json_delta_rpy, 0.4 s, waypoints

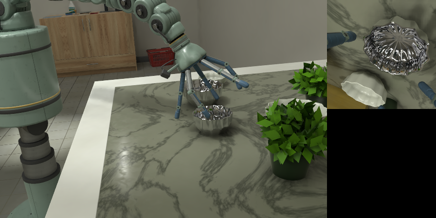R 221 -783 97, 19 -50 -84, 98 10 17, 144, tips 0 -79 191, 138 -45 166, 46 63 191, -46 63 191, -136 -44 168. Camera -585 -1264 446, 70 61 -36, 64 -77 -7

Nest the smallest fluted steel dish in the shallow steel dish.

{"arm": {"position": {"x": -0.3, "y": 3.0, "z": -29.4}, "rotation": {"roll": 0.0, "pitch": 0.0, "yaw": -0.5}, "thumb": {"thumb_x": 0.0, "thumb_y": 0.3, "thumb_z": -0.3}, "index": {"index_x": 0.1, "index_y": -0.4, "index_z": -0.6}, "middle": {"middle_x": 0.2, "middle_y": -0.1, "middle_z": -0.1}, "ring": {"ring_x": 0.1, "ring_y": 0.4, "ring_z": -0.1}, "little": {"little_x": -3.1, "little_y": -1.0, "little_z": -3.1}}}
